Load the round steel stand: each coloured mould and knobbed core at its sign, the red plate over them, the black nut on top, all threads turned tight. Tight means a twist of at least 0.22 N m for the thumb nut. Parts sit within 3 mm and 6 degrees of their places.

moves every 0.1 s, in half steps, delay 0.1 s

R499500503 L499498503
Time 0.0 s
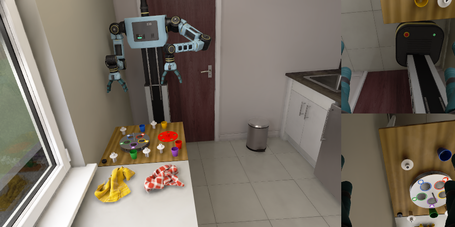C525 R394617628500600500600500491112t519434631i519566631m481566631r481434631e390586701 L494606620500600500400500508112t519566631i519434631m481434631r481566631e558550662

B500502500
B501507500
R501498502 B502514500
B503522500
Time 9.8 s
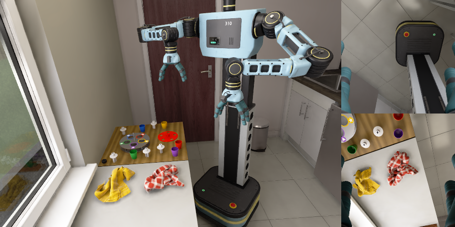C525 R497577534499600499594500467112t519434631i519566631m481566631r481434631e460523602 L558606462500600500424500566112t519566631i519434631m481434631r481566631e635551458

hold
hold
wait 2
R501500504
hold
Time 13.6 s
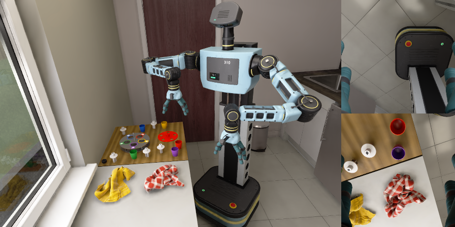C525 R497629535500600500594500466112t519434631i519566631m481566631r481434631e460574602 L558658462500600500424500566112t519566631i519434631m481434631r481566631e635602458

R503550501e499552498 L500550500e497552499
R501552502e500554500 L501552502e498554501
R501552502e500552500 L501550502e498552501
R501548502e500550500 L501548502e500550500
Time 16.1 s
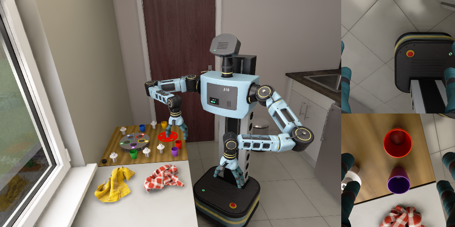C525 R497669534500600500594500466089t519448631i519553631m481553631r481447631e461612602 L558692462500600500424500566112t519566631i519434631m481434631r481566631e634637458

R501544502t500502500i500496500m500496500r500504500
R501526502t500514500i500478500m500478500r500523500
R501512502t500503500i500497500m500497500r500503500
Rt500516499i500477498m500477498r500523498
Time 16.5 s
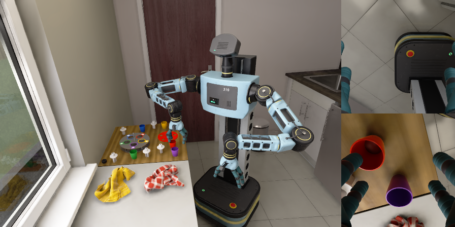C525 R497675534500600500594500466063t519460631i519538632m481538632r481462632e461614602 L558692462500600500424500566112t519566631i519434631m481434631r481566631e634637458

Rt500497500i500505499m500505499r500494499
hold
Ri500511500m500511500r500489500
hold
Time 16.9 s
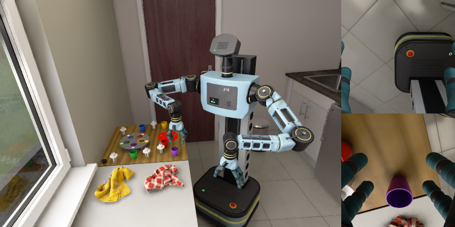C525 R497675534500600500594500466067t519458631i519541631m481541631r481458631e461614602 L558692462500600500424500566112t519566631i519434631m481434631r481566631e634637458

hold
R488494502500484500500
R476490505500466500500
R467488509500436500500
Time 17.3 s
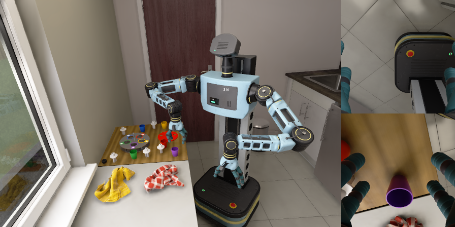C525 R495675535500600500596500473070t519457631i519543631m481543631r481457631e461614603 L558692462500600500424500566112t519566631i519434631m481434631r481566631e634637458

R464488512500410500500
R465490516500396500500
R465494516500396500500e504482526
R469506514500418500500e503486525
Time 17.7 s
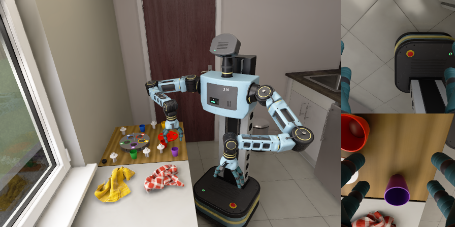C525 R489673537500600500597500526070t519457631i519543631m481543631r481456631e462612608 L558692462500600500424500566112t519566631i519434631m481434631r481566631e634637458

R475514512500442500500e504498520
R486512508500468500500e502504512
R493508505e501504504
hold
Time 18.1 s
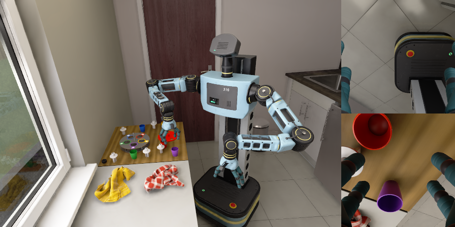C525 R486675538501600500587499550070t519457631i519543631m481543631r481456631e462611610 L558692462500600500424500566112t519566631i519434631m481434631r481566631e634637458

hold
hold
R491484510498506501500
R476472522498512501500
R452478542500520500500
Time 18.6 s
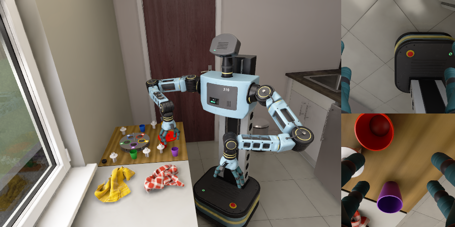C525 R485674539500600500587500549070t519457631i519543631m481543631r481456631e463611613 L558692462500600500424500566112t519566631i519434631m481434631r481566631e634637458

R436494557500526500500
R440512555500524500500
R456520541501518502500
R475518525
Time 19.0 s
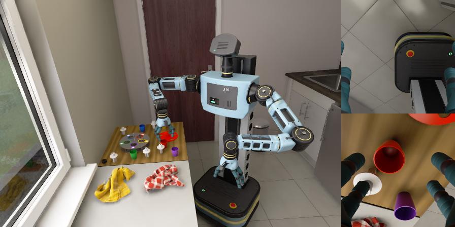C525 R475673547501600499593500537070t519457631i519543631m481543631r481456631e467609623 L558692463500600500424500566112t519566631i519434631m481434631r481566631e634637458

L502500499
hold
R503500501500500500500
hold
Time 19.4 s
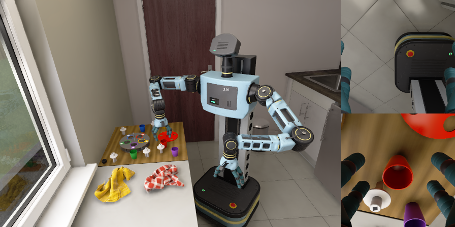C525 R473675549500600500594500535070t519457631i519543631m481543631r481456631e467609624 L558692462500600500424500566112t519566631i519434631m481434631r481566631e635637458

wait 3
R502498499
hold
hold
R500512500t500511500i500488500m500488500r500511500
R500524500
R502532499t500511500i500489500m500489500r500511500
